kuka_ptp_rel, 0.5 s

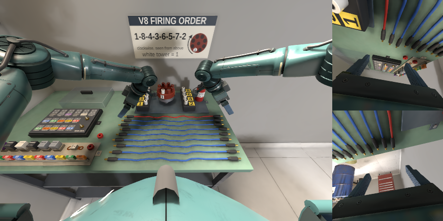R joints 110 26 -123 87 87 -100 -37, 512 -279 125, 0 -64 -76, 100 0 0, 97. L joints 105 15 -121 81 89 -101 -31, 515 204 103, 1 64 -77, -100 0 -1, 97. Torso joints 376. Base. Head 0 43. Camera 112 0 459, 73 0 -68, 0 -100 0

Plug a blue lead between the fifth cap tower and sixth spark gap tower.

R: PTP_REL {A1 -7.10, A2 -3.53, A3 0.74, A4 -10.01, A5 5.17, A6 -3.11, A7 11.04}
R: GRIP(29.7)
L: PTP_REL {A1 -2.65, A2 0.34, A3 -0.89, A4 0.16, A5 -1.89, A6 1.90, A7 1.32}
L: GRIP(29.7)
